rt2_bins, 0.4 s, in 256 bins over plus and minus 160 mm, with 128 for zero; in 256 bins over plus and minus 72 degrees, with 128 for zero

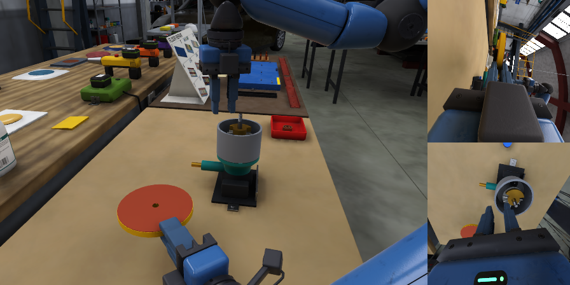R 544 -34 206, 0 0 -100, -83 -56 0, 25. L 523 230 95, 80 -59 0, 0 0 100, 10. Base. Camera 336 523 416, 34 -83 -44, -92 -39 1

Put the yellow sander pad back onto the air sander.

0 108 115 129 128 128 128 70 128 128 128 128 128 128 255 128 128 128
